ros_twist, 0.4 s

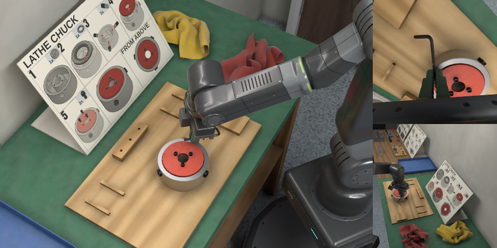R 409 -199 87, 7 -11 -99, 18 98 -9, 4. Camera 715 489 1147, -23 -55 -80, -92 39 -1

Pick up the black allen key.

twist: {linear: {x: 0.072, y: 0.005, z: -0.012}, angular: {x: 0.22, y: 0.12, z: -0.54}}
gripper: {position: 0.000}
